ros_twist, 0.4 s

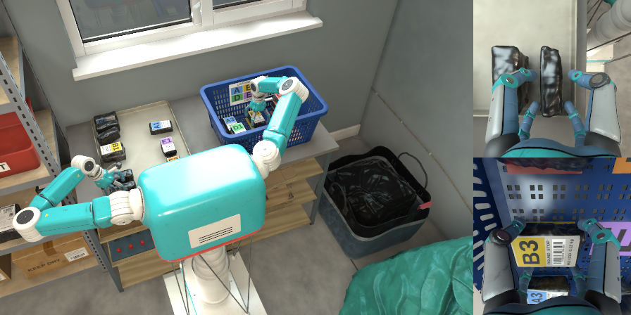R 526 -451 45, 2 1 -100, -70 72 -1, 101, tips 0 -59 125, 57 0 124, 0 56 124, -55 0 124. L 322 289 71, 0 -43 -90, -71 -63 31, 66, tips 0 41 123, 39 0 123, 0 -39 123, -39 0 123. Base. Camera -848 212 1447, 62 -25 -75, -37 -93 0

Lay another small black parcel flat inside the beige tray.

right_twist: {linear: {x: 0.000, y: 0.000, z: 0.000}, angular: {x: 0.00, y: 0.00, z: 0.00}}
right_gripper: {position: 0.086}
right_thumb: {thumb_x: 0.000, thumb_y: 0.000, thumb_z: 0.000}
right_index: {index_x: -0.002, index_y: 0.000, index_z: 0.000}
right_middle: {middle_x: 0.000, middle_y: 0.002, middle_z: 0.000}
right_ring: {ring_x: 0.000, ring_y: 0.000, ring_z: 0.000}
left_twist: {linear: {x: 0.001, y: 0.000, z: -0.022}, angular: {x: -0.01, y: 0.00, z: 0.01}}
left_gripper: {position: 0.070}
left_thumb: {thumb_x: 0.000, thumb_y: 0.000, thumb_z: 0.000}
left_index: {index_x: 0.000, index_y: 0.000, index_z: 0.000}
left_middle: {middle_x: 0.000, middle_y: 0.000, middle_z: 0.000}
left_ring: {ring_x: 0.000, ring_y: 0.000, ring_z: 0.000}
cmd_vel: {linear: {x: 0.000, y: 0.000}, angular: {z: 0.000}}
